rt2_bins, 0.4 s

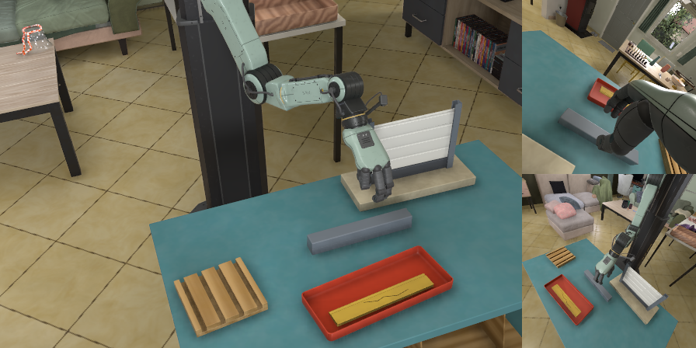R 630 407 945, -1 4 -100, 96 27 0, 50, tips 19 21 148, 31 90 150, 8 91 150, -13 48 80. Camera 1800 155 1900, -80 -2 -61, 3 100 -7

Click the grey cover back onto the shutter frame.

0 146 106 81 122 128 128 145 128 128 128 128 128 128 128 128 128 128 128 128
